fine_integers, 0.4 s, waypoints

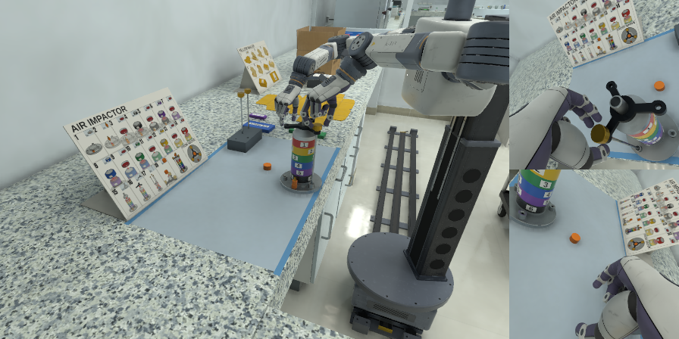R 540 -109 114, 0 0 -100, 66 75 0, 37, tips 15 11 125, 15 82 125, 6 44 74, -10 40 66, -21 39 60. L 467 226 237, -1 -1 -100, -99 -13 1, 32, tips 16 -24 125, 24 -71 125, 7 -70 125, -10 -40 66, -21 -39 59. Base. Camera 594 1094 567, 6 -87 -49, -100 -6 0
53953,-10918,11370,-11020,-29417,-40,3685,1459,1117,12456,1463,8233,12529,616,4371,7424,-996,4028,6587,-2107,3940,5977,46673,22616,23719,23589,-20620,-15,3164,1551,-2352,12461,2378,-7058,12506,662,-6973,12511,-1005,-4020,6564,-2144,-3932,5933,0,0,0

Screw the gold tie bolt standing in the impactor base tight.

53972,-10943,11356,-11019,-29412,-52,3675,1455,1126,12457,1469,8226,12530,618,4373,7435,-999,4025,6539,-2166,3949,5942,46772,22534,23740,28432,-13355,14,3132,1534,-2342,12461,2377,-7064,12504,662,-7045,12522,-1009,-4028,6580,-2140,-3966,5925,-6,-7,-4
